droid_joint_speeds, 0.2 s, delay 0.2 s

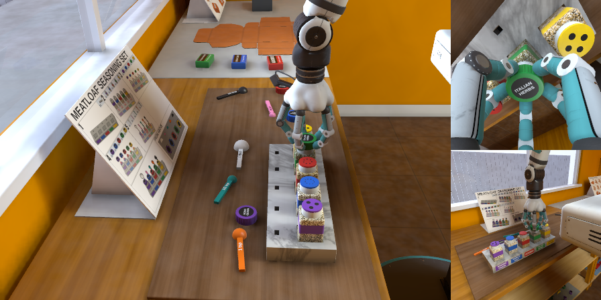R joints -5 27 129 0 24 -168, 453 37 131, 0 0 -100, -99 12 0, 40, tips 0 -28 146, 25 -8 146, 16 22 145, -17 23 145, -27 -9 145. Torso joints 756. Base. Camera 539 927 660, 10 -84 -53, -100 -9 -4

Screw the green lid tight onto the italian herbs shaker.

[-0.01, 0.02, -0.02, -0.01, 0.01, 0.56, 0.85, 0.000, 0.000, 0.000, 0.000, 0.000, 0.000, 0.000, 0.000, 0.000, 0.000, 0.000, 0.000, 0.000, 0.000, 0.000, -0.001, 0.000, 0.000, 0.00]
